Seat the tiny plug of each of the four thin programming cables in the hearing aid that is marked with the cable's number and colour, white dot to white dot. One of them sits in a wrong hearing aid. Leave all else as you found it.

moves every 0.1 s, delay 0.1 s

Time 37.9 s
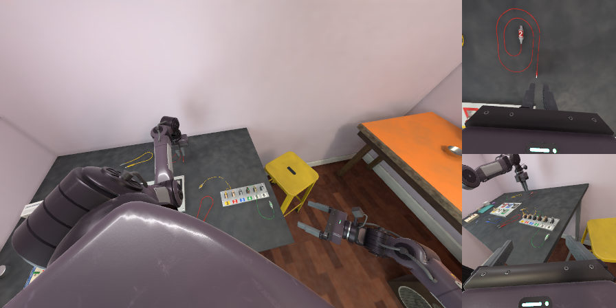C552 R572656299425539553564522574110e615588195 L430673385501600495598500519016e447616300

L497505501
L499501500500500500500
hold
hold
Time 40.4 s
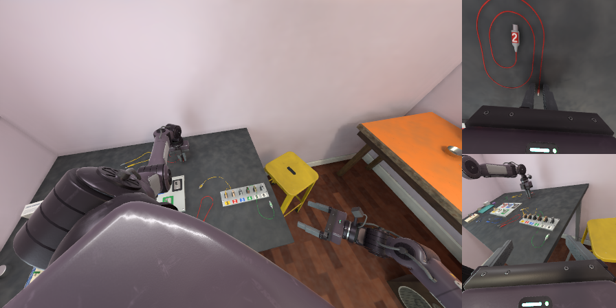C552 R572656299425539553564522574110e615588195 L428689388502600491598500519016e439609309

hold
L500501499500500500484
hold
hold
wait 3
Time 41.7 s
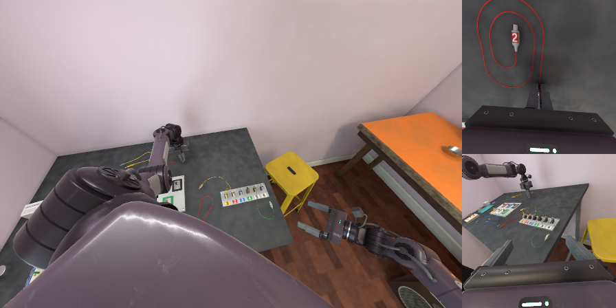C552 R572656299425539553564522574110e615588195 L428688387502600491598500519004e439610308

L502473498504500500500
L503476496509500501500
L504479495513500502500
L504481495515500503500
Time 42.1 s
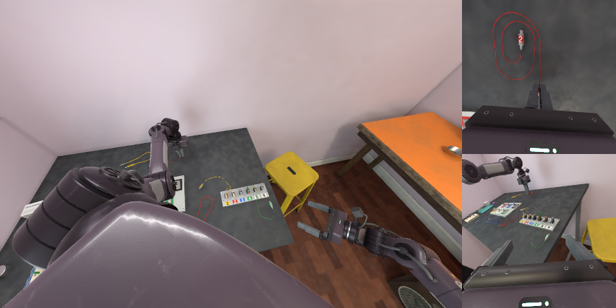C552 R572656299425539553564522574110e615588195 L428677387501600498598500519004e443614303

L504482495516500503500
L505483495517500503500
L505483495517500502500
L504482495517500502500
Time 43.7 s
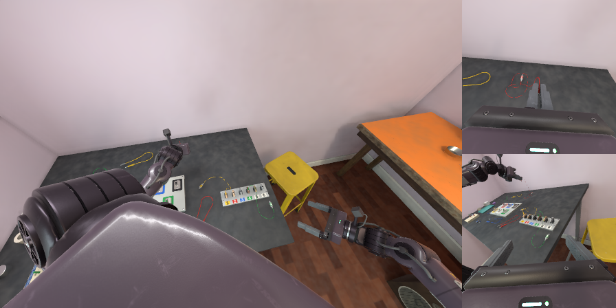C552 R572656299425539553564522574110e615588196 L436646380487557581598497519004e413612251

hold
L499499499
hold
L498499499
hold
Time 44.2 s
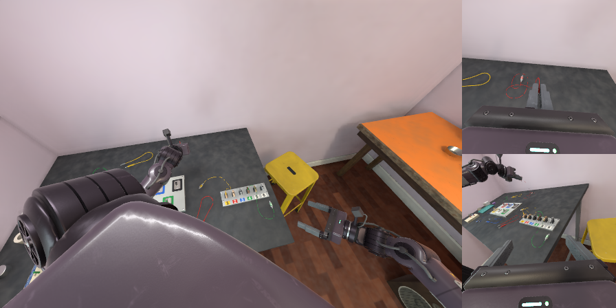C552 R572656299425539553564522574110e615588196 L436646380486558581598497519004e413612250

L499500499
hold
hold
B500497500
B499489500
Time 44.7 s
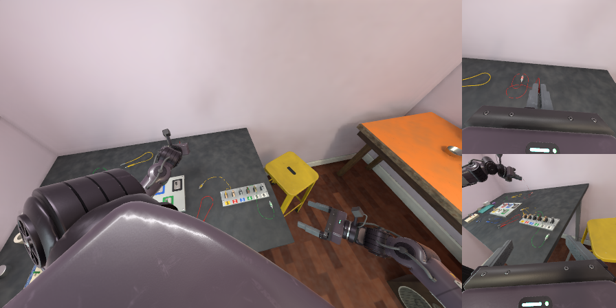C552 R572656299425539553564522574110e615588196 L436646380486558581598497519004e413612250

B499477500
B499466500
B498456500
B497449499
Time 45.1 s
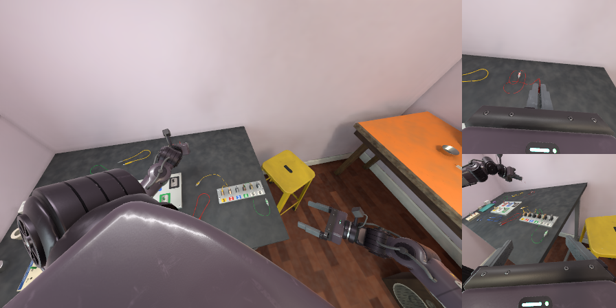C552 R573656298425540553564522574110e617588194 L437647379487558580598496519004e415612249

B497444499
B498442500
B498443500
B498446500
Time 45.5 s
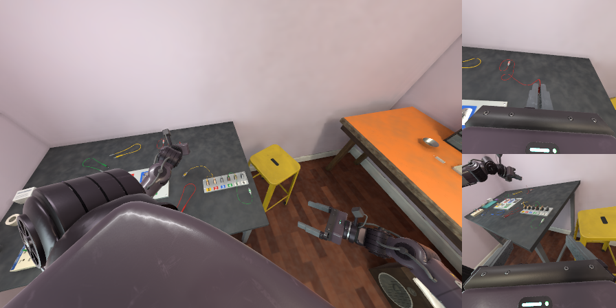C552 R572656299425539553564522574110e615588196 L436646380486558581598497519004e413612251

B498450500
B498458500
B498467500
B499478500
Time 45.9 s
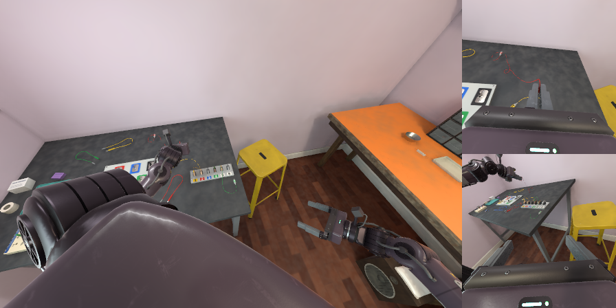C551 R572656299425539553564522574110e614588196 L435646380486557581598497519004e412612251

B500490500
hold
hold
hold
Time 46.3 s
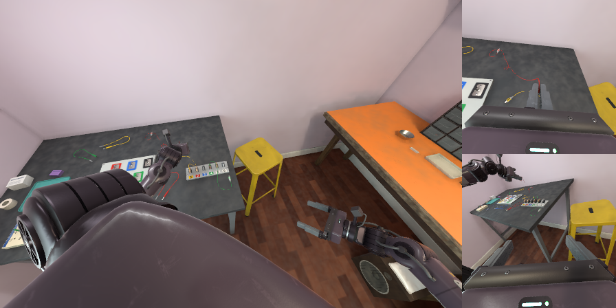C552 R572656300425539553564522574110e614588196 L435646381486558581598497519004e413612251

hold
hold
hold
hold
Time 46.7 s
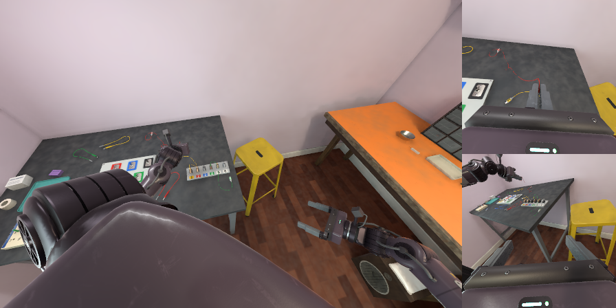C552 R572656299425539553564522574110e615588196 L436646380486558581598497519004e413612250

hold
L501500499501500500500
L511504493508500502500
L520507487515499504500
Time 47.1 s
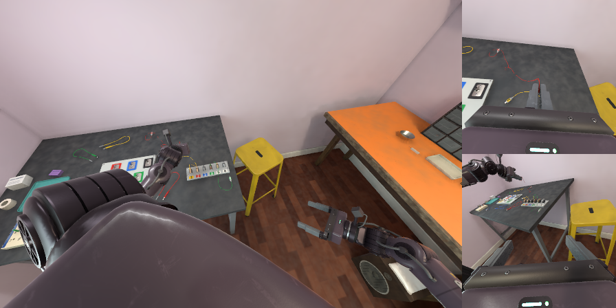C552 R572656299425539553564522574110e615588195 L436646380486557581598497519004e413612250

L522508484518498505500e514508493
L523509483518498505500
L522511484517498505500
L519515486516499505500
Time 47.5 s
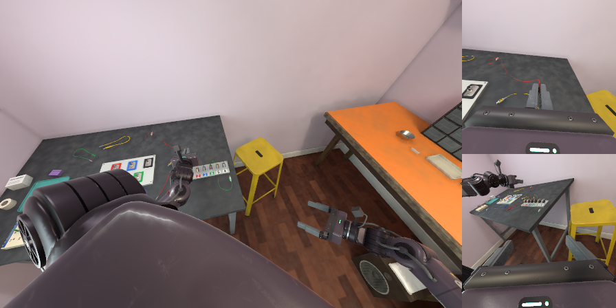C552 R572656299425539553564522574110e615588196 L446650374482535592598498520004e418614247

L513523489512499503500
L507531491508500502500
L503534494505500501500
L501533496
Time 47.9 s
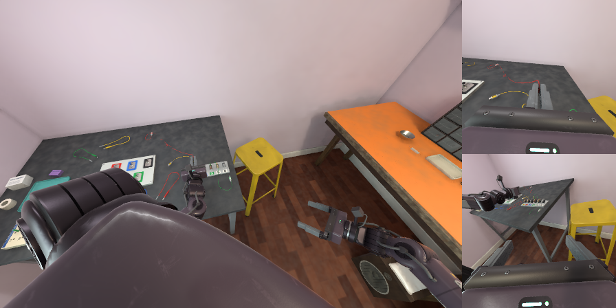C552 R572656299425539553564522574110e615588196 L452660369479516597598500521004e427618247

L500526497501500500500
L499519498
L499512499
L499507499
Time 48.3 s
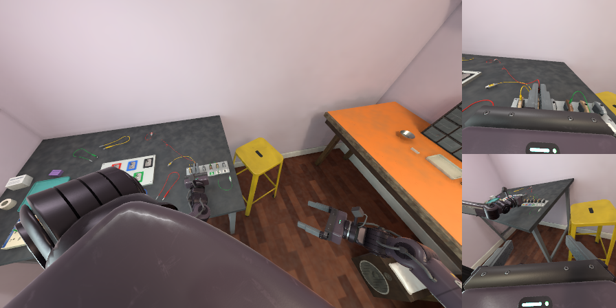C552 R572656299425539553564522574110e615588196 L453672368479513597598500521004e433621249

hold
L499500500
hold
hold
hold
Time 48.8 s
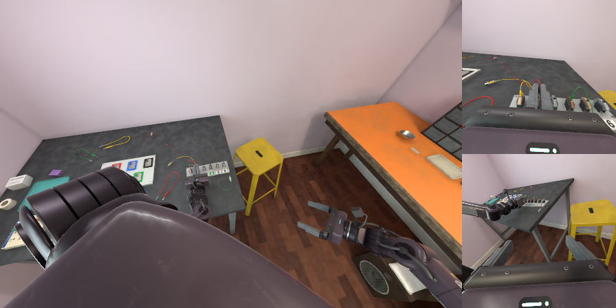C552 R572656299425539553564522574110e615588196 L453674368479513597598500521004e433622250

L499501500
L499503500
L499504500
L499504499
L499504499
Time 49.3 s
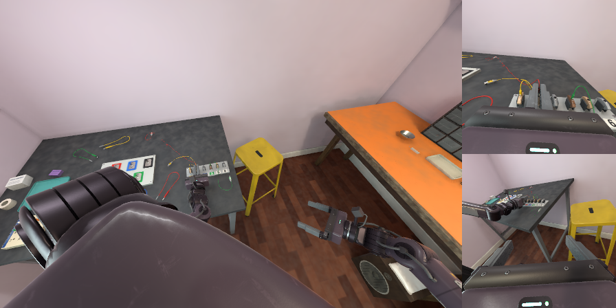C552 R572656299425539553564522574110e615588196 L453675368479513597598500521004e434622250

L499505500
L499505500
L499506500
L499507500
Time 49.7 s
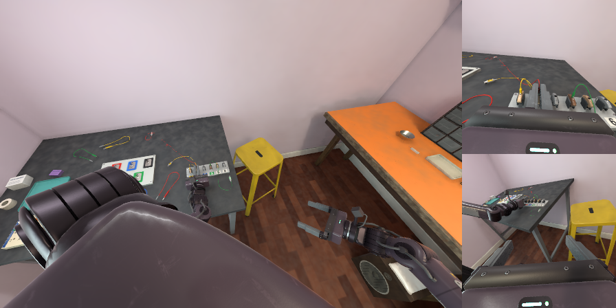C552 R572656299425539553564522574110e615588196 L452676368479512597598500521004e435622251

L499507500
L499507500
hold
L499504500
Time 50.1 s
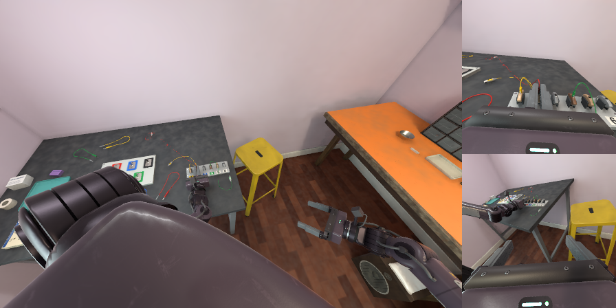C551 R572656299425539553564522574110e615588197 L452677369479511597598500521004e436623252

L499502500
L499501500
hold
hold
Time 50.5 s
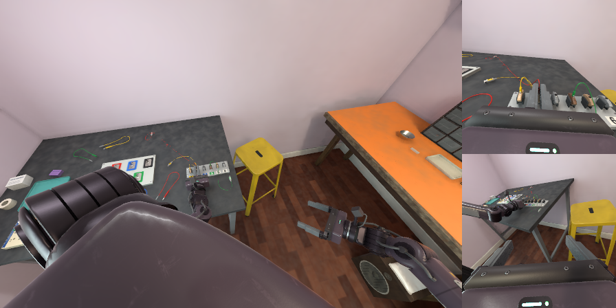C552 R572656299425539553564522574110e615588196 L453677368479512597598500521004e435622251

L499501500499500500512
hold
hold
hold
hold
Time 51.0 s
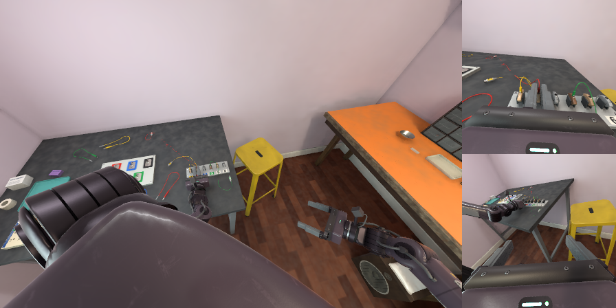C552 R572656299425539553564522574110e615588196 L452677368479513597598500521015e435622251

hold
L500498496
L501497491
L502495487500500499500
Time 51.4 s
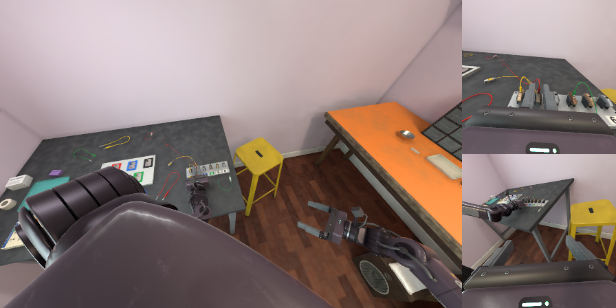C552 R572656299425539553564522574110e615588195 L453677367479513597598501521016e435622250

L502493485498500499500
L502486486495500499500
L501475487490500498500
L502467487485500497500
